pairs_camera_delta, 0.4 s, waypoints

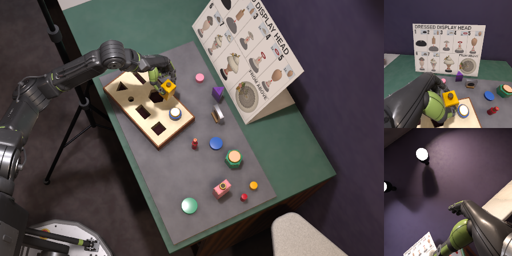R -149 425 984, 30 -87 39, 93 18 -33, 96, tips 15 -12 123, 21 106 124, 4 106 125, -13 107 122, -28 104 102. L -72 -129 1469, 34 70 63, -65 66 -38, 19, tips 15 -22 124, 15 -66 125, 7 -45 63, -10 -43 56, -22 -42 50. Base. Camera 1486, 3 -36 -93

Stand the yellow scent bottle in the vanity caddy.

R: position x=+0 y=+0 z=+0 rotation rx=+0.0 ry=+0.1 rz=+0.0 | L: position x=-20 y=+87 z=-9 rotation rx=-1.2 ry=-1.4 rz=+5.7 grip=-15 thumb thumb_x=+2 thumb_y=-18 thumb_z=-4 index index_x=+2 index_y=+16 index_z=-5 middle middle_x=+0 middle_y=+0 middle_z=+0 ring ring_x=+0 ring_y=+1 ring_z=+0 little little_x=+1 little_y=+0 little_z=+0 | base forward=+0 left=+0 turn_left=+0.0
